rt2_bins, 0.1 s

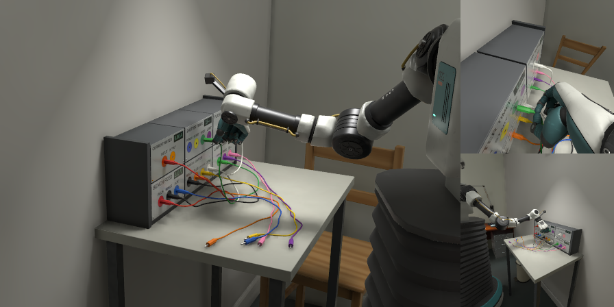R 476 -632 142, 48 -6 -88, -40 -90 -16, 0, tips 17 38 106, 19 51 108, 6 44 72, -10 40 63, -21 39 57. Base. Camera 392 964 621, 3 -95 -30, -100 -4 2

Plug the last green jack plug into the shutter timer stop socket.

0 130 128 128 128 128 128 255 128 128 128 128 129 128 128 128 127 128 128 128 128 128 127 128 128 128
